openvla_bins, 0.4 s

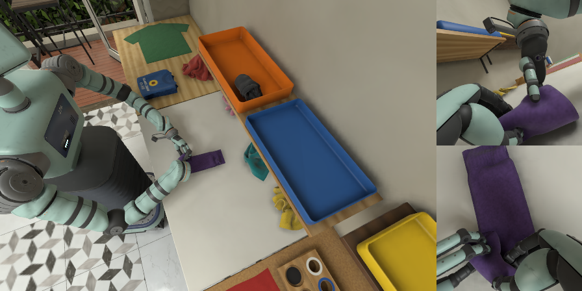R -181 82 969, -51 -38 77, 48 62 62, 11, tips 13 27 105, 18 51 106, 3 50 105. L -164 57 1001, 26 91 34, -77 -2 64, 11, tips 14 -31 102, 18 -53 104, 4 -55 104. Base. Camera 1696, 1 -51 -86

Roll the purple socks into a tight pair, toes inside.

128 128 128 128 128 128 0 128 128 128 128 128 128 128 128 128 131 129 127 120 140 121 0 128 126 128 128 131 127 128 131 128 128 128 128
